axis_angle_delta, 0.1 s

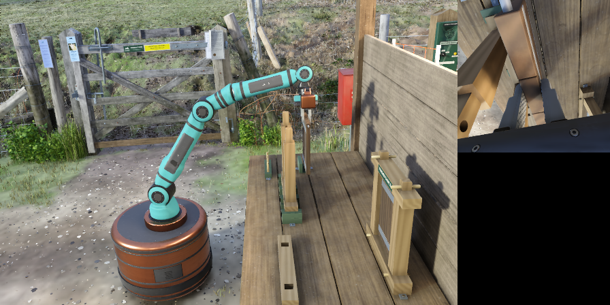R 878 240 387, 10 -22 -97, 90 44 -1, 21. Base. Camera 1536 -1554 1011, -49 78 -38, 86 50 -8

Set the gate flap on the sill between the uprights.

position: 2.4 -7.0 0.2; rotation: -0.52 -0.52 -0.67 0.1; gripper: 0.0
